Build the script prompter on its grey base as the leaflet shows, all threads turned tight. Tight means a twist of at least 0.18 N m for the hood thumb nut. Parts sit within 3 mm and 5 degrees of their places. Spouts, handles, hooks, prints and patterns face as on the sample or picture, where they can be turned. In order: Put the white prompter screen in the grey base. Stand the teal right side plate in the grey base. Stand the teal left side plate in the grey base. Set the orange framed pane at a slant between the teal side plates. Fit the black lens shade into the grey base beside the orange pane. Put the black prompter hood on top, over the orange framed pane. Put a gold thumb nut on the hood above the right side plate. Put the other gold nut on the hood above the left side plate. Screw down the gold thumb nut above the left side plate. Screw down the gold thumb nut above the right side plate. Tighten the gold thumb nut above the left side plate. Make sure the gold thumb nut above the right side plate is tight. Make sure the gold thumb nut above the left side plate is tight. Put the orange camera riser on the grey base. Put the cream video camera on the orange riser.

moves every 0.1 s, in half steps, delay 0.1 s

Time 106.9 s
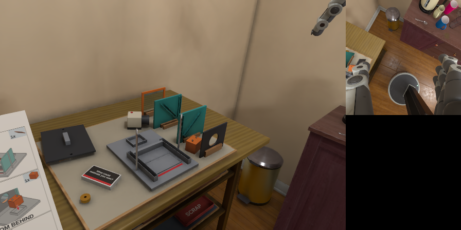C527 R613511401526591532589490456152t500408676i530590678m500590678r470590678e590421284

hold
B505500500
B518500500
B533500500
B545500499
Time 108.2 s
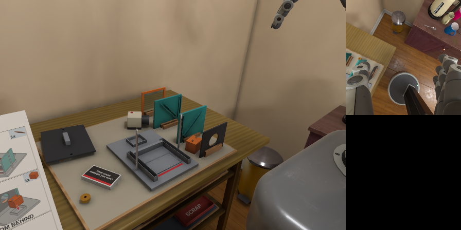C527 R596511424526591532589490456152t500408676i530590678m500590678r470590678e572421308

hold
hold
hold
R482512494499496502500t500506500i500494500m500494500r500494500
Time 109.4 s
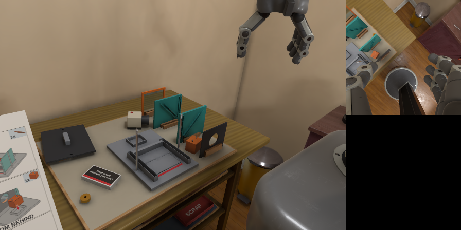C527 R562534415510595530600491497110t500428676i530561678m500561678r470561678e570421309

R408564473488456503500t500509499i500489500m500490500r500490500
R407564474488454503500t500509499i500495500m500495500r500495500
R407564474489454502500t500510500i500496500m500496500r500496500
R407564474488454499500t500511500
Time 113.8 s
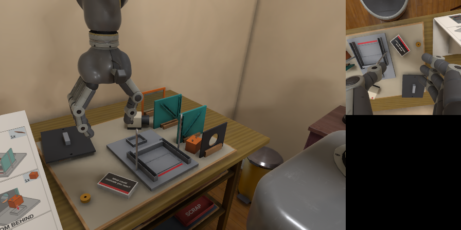C527 R465573380499600499417499445080t500447676i530550678m500551678r470551678e542444361

R508588496499420502500
R507600498499430502500
R506604499500458500500
R502600497502486501500
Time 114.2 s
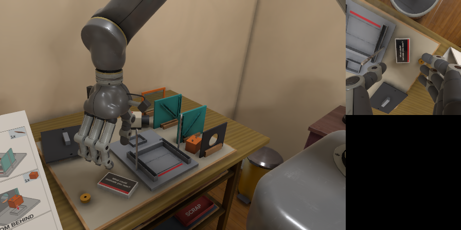C527 R466597379500600497461498408080t500447676i530550678m500551678r470551678e536458374

R501578498502498501500
R500552500e481532516
R502524501
hold
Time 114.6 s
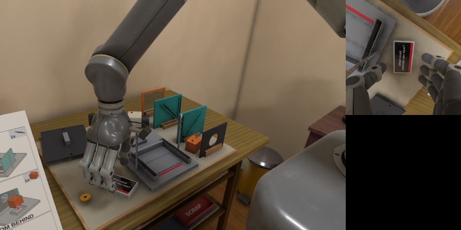C527 R467610379500600498462498407080t500447676i530550678m500551678r470551678e531466377

hold
hold
R496516502t500504500i500496500m500496500r500496500
R493534502t500505500i500495500m500495500r500495500
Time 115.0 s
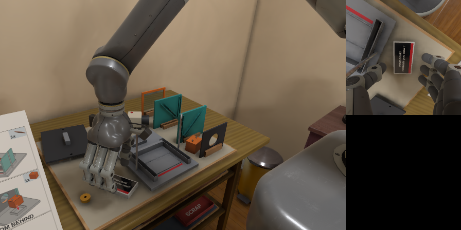C527 R466611379499600498462498408079t500448676i530550678m500550678r470550678e531466378

R496538499t500505500i500495500m500495500r500495500
R498530499t500505500i500495500m500495500r500495500
R500516500t500505500i500495500m500495500r500495500
Rt500505500i500495500m500495500r500495500
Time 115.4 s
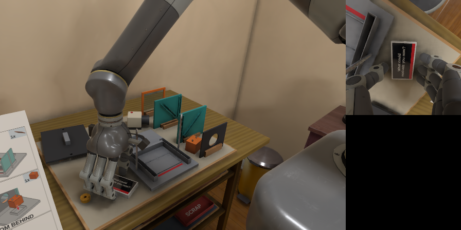C527 R466618379500600498462498408067t500454676i530544678m500544678r470544678e527471379

R500500500t500505500i500495500m500495500r500495500
Rt500505500i500495500m500495500r500495500
Rt500505500i500495500m500495500r500495500
Rt500505500i500495500m500495500r500495500
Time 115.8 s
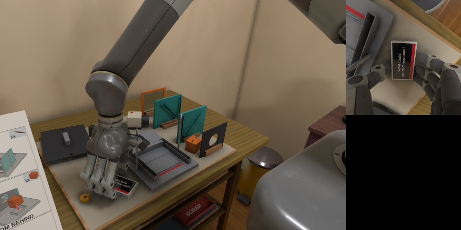C527 R466617379500600498462498408058t500457676i530539678m500539678r470539678e527471379

Rt500505500i500495500m500495500r500495500
Rt500505500i500495500m500495500r500495500
Rt500501500i500499500m500499500r500499500
Rt500512497i500495499m500495499r500495499
R500498500t500524493i500489497m500489497r500489497
